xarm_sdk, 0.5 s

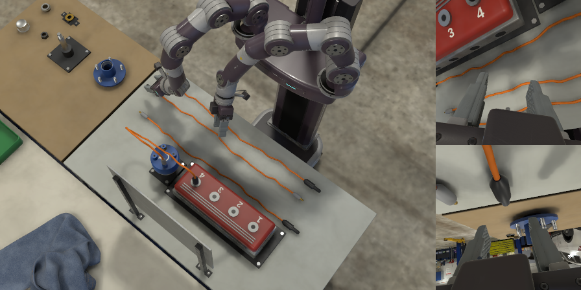R 349 -459 72, 1 -74 -67, 100 1 0, 52. L 383 -66 202, 44 19 -88, -50 -76 -41, 52. Base. Camera 989 452 1852, -31 -27 -91, -63 77 -1
right.set_servo_cartesian([349.4, -459.1, 72.0, 179.6, 47.9, 90.0])
right.set_gripper_position(474)
left.set_servo_cartesian([382.5, -66.2, 202.3, -154.8, -13.8, -39.6])
left.set_gripper_position(473)
base.move(0.0, 0.0, 0.0)

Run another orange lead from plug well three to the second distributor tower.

right.set_servo_cartesian([350.0, -459.0, 71.7, 179.6, 47.9, 90.1])
left.set_servo_cartesian([363.2, 77.3, 175.2, -152.3, 12.6, -50.5])
